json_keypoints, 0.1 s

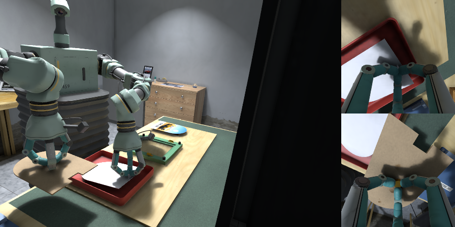R 474 -316 123, 0 0 -100, 14 -99 0, 12, tips 0 -15 132, 12 7 132, -12 6 132. L 591 -132 44, 20 -10 -97, 97 15 19, 0, tips 0 9 132, 6 -4 132, -5 -4 132. Base. Camera 984 -553 443, -50 82 -30, 84 54 8
{"right": {"points": [474.5, -316.6, 243.0, 472.1, -300.1, 123.1, 476.5, -332.0, 122.9], "thumb": [0.0, -15.3, 131.8], "index": [12.1, 6.8, 131.8], "middle": [-11.5, 6.4, 132.2]}, "left": {"points": [566.2, -120.6, 160.5, 600.4, -130.8, 45.5, 580.9, -133.9, 41.7], "thumb": [0.0, 9.3, 132.3], "index": [6.1, -4.1, 131.9], "middle": [-4.6, -4.1, 131.6]}, "base": [0.0, 0.0, 0.000]}

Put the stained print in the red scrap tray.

{"right": {"points": [474.5, -316.5, 243.3, 472.9, -306.0, 123.4, 475.6, -325.8, 123.3], "thumb": [0.0, -6.3, 125.0], "index": [0.7, -0.7, 122.3], "middle": [-0.7, 0.4, 124.9]}, "left": {"points": [566.1, -120.0, 140.8, 601.6, -130.1, 26.0, 579.9, -133.5, 21.8], "thumb": [0.0, -3.9, 122.4], "index": [-10.2, 5.9, 116.3], "middle": [11.3, 6.8, 116.2]}, "base": [0.1, -0.1, 0.000]}
